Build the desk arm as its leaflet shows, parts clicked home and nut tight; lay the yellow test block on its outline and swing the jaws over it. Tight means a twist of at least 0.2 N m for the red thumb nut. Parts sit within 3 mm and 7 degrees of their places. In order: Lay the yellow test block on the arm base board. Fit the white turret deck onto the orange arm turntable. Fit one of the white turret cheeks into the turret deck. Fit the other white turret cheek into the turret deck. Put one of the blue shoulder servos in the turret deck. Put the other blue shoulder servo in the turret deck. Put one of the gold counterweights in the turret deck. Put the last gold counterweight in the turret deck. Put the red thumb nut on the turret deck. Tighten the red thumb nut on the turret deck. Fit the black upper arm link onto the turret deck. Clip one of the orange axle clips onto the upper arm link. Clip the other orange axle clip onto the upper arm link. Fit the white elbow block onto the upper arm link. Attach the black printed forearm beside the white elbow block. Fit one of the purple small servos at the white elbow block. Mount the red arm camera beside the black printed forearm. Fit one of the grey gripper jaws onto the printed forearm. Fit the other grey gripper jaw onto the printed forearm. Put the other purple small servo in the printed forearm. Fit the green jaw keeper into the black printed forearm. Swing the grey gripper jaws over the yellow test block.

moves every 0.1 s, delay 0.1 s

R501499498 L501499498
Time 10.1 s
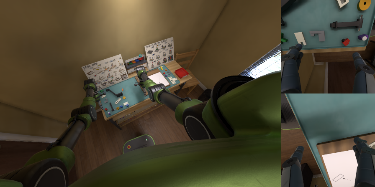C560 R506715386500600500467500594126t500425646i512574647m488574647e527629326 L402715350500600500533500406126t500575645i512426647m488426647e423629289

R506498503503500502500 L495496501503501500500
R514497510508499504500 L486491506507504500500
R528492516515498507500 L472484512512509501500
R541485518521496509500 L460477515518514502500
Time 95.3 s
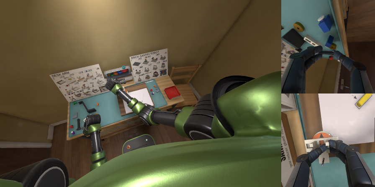C560 R457694370525597505528498404002t500490645i512508646m488509646e514644295 L390704289446579527485523404029t500524646i512477646m488477646e451654209

Rt500513494i500487494m500489495
Rt500514494i500486494m500488495
R501504499
R501500500
R501500499
hold
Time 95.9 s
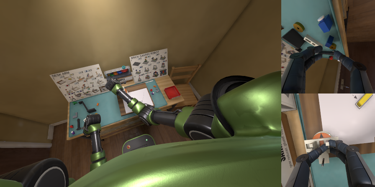C560 R457694371525597505528498404001t500490645i512508646m488509646e513644295 L390704289446579527485523404029t500524646i512477646m488477646e451654210

hold
hold
hold
R501499499
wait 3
Rt500512495i500488495m500489495 L505491497
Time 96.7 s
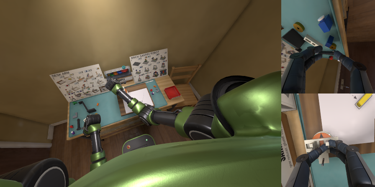C560 R457694370525597505528497404002t500490645i512508646m488509646e514644294 L390704289446579527485523404029t500524646i512477646m488477646e451654209

Rt500506498i500494498m500495498 L508485496
Rt500499500i500501500m500501500 L505492498
R501498499t500498500i500502500m500502500 L499504502
R499492499t500497500i500503500m500503500 L496510503
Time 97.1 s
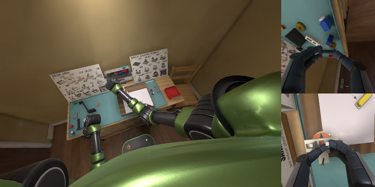C560 R457694370525597505528498404003t500489645i512509646m488509646e514644294 L391702288446579527485523404029t500524646i512477646m488477646e451653208

R498483499t500497500i500504500m500504500
R497473499500501500500t500497500
R500466500500502501500i500503500m500503500
R516461505502504502500i500502500m500502500
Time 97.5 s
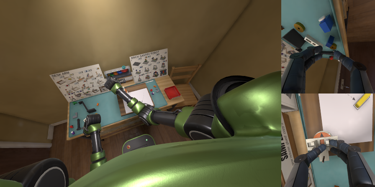C560 R456691370525597505528498404011t500485645i512513646m488513646e513643294 L390704289446579527485523404029t500524646i512477646m488477646e451654209

R536459511504507504500t500499500i500502500
R556457517506510506500
R570456522508513508500 L501499500
R577456524510515509500
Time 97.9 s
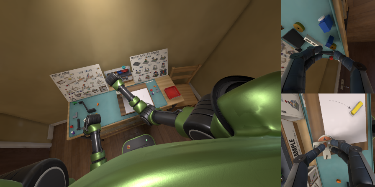C560 R464678373522597507522502402014t500484645i512515646m488515647e517645294 L390704289446579527485523404029t500524646i512477646m488477646e451654209

R580456524511516509500
R581456523513518509500
R580456523514519509500
R580455523515520508500
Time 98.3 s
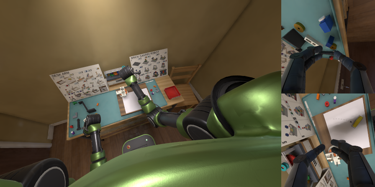C560 R490663382512598516502516401015t500484645i512515646m488515647e530650292 L390704289446579527485523404029t500524646i512477646m488477646e451654209

R580455524516520508500
R580456524516520507500
R580456524517520506500
R579456524517520505500
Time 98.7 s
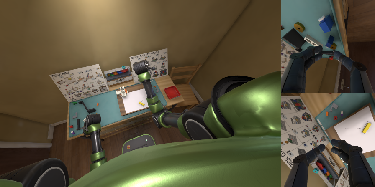C560 R511651389508596528482529406015t500484645i512515646m488515647e535651292 L390704289446579527485523404029t500524646i512477646m488477646e451654209

R579456523517519504500
R579456523516518503500
R579456523515517502500
R578456523514516501500
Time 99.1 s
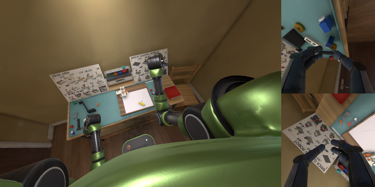C560 R539636398511589544460544420015t500484645i512515646m488515647e542650296 L390704289446579527485523404029t500524646i512477646m488477646e451654209

R575458523513515500500
R563464519511512500500
R549472514508509500500
R530482508
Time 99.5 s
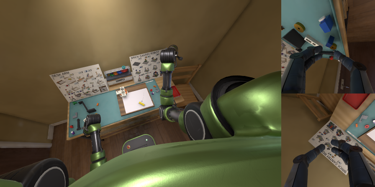C560 R559625405516584552449553432015t500484645i512515646m488515647e546648302 L390704289446579527485523404029t500524646i512477646m488477646e451654209

hold
R506495500
hold
hold
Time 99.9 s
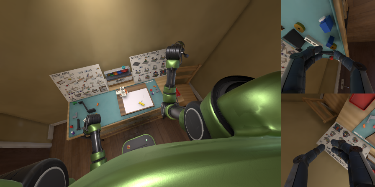C560 R566621407518582555446555436015t500484645i512515646m488515647e548647305 L390704289446579527485523404029t500524646i512477646m488477646e451654209

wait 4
R499499499
hold
hold
L497504500t500497499
L495509501t500492497i500504499m500504499
L492514503t500497499i500501500m500501500
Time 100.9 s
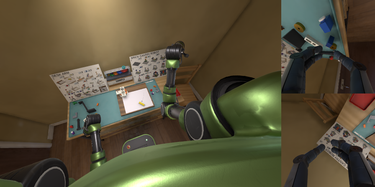C560 R566620407519581555446555436015t500484645i512515646m488515647e548647305 L389705289446579527485523404028t500522645i512477646m488478646e451654210

L490517505t500493498i500505499m500505499
L490517505t500501501i500500501m500500501
L492515504t500495499i500505499m500504499
L495510502500499500500t500505502i500499501m500499501
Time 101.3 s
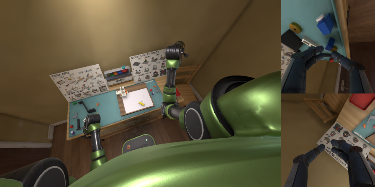C560 R566620407519581555446555436015t500484645i512515646m488515647e548647305 L386710291446579527485523404020t500518644i512480646m488480646e450654212

hold
hold
hold
R500500498
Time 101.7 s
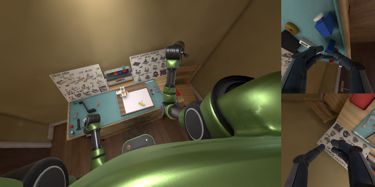C560 R566620407519581555446555436015t500484645i512515646m488515647e548647305 L386712291445579527486523404024t500522646i512480647m488480646e450654213

Lt500495500i500505500m500505500
hold
Lt500494500i500505500m500505500
Lt500494500i500505500m500505500
Lt500499500i500501500m500501500
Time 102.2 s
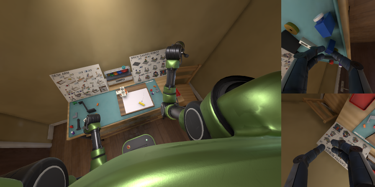C560 R566621407519581555446555436015t500484645i512515646m488515647e548647305 L386712291445579527486523404014t500516646i512485647m488485647e450654213

Lt500495498i500505499m500504499
Lt500489495i500509496m500508497
Lt500484492i500513494m500512495
Lt500487494i500513494m500509496
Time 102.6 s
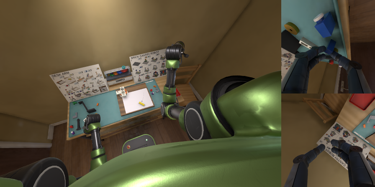C560 R566621407519581555446555436015t500484645i512515646m488515647e548647305 L386712291445579527486523404006t500512644i512486647m488491645e450654213

Li500516494
Lt500491497
Li500518493
hold
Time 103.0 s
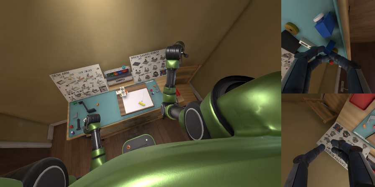C560 R566621407519581555446555436015t500484645i512515646m488515647e548647305 L386712291445579527486523404001t500509643i512484647m488497642e450654213

hold
L500490499
L501481500501501501500
L504469505503505501500
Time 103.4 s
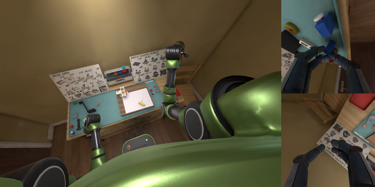C560 R566621407519581555446555436015t500484645i512515646m488515647e548647305 L386711291445579527486523404001t500510644i512485647m488498642e450654213

L509461512506509502500
L517450523510517503500
L525442533514523504500
L534443546518529505500
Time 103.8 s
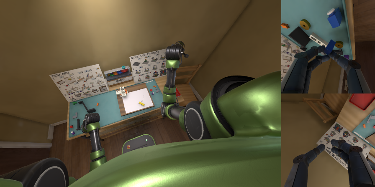C560 R566621407519581555446555436015t500484645i512515646m488515647e548647305 L389698296447576538475528407001t500510644i512485647m488498642e451654209

L541450555519532505500
L547463564519533505500
L550475570518533504500
L552485573514530502500
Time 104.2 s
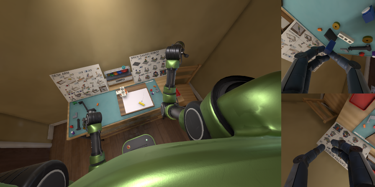C560 R566621407519581555446555436015t500484645i512515646m488515647e548647305 L401683314461564566446542427001t500510644i512485647m488498642e448653206

L553490575510528501500
L554492576505524500500
L555493577500520499500t500491497i500519492m500501500
L555493578494516497500
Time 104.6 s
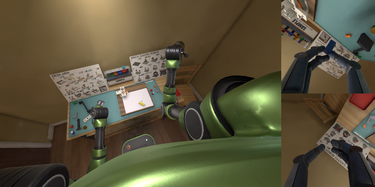C560 R566621407519581555446555436015t500484645i512515646m488515647e548647305 L416680335479556580429547448001t500510644i512485647m488498642e445655214

L555493578489512497500
L555493579485509496500t500492496i500516493
L555493578483507496500t500493497i500515494m500499501
L554497576483505497500t500494497i500514494m500498501
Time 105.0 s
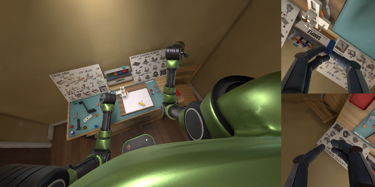C560 R566621407519581555446555436015t500484645i512515646m488515647e548647305 L435679362493565576423544455001t500510644i512485647m488498642e446654248

L550504570484504497500t500495498i500515494m500498501
L537518551488503498500m500498501
L522531529t500493498
L509537511
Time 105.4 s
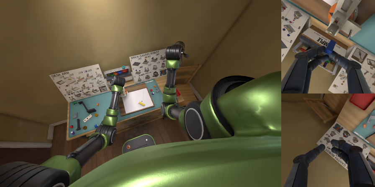C560 R566621406519581555446555436015t500484645i512515646m488515647e547647304 L448680381497576565422539451003t500511644i512486647m488496643e450646268

L502535501t500491497i500515494m500501500
L500524499
Lt500493497i500513495m500501500
Lt500494498i500512495m500499500
